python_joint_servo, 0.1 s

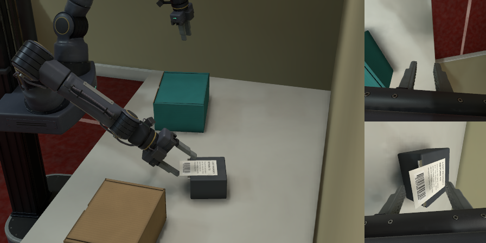R joints 58 43 33 89 16 7 17, 603 -457 92, 76 9 -64, 64 8 77, 73. L joints -17 27 -19 89 -21 58 -12, 524 263 212, 15 12 -98, 36 92 16, 30. Torso joints 492. Base. Camera 776 -1742 1046, -12 84 -53, 99 13 -2
right.servo_j([1.007, 0.755, 0.579, 1.558, 0.274, 0.124, 0.301])
right.gripper.move(0.073)
left.servo_j([-0.297, 0.471, -0.336, 1.560, -0.375, 1.007, -0.214])
left.gripper.move(0.030)
torso.move(0.492)
base.move(0.000, 0.000, 0.000)

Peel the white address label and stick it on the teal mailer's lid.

right.servo_j([1.003, 0.754, 0.575, 1.556, 0.275, 0.127, 0.303])
right.gripper.move(0.033)
